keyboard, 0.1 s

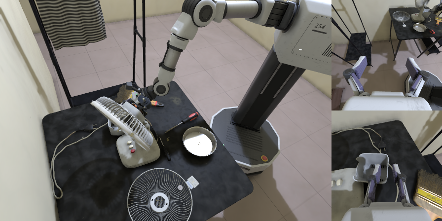R -131 715 575, -78 59 -20, -25 0 97, 31. L 844 472 279, -81 51 -28, -31 2 95, 96. Camera 1533, 8 77 64, 100 -10 0

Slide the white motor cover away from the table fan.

R> x31
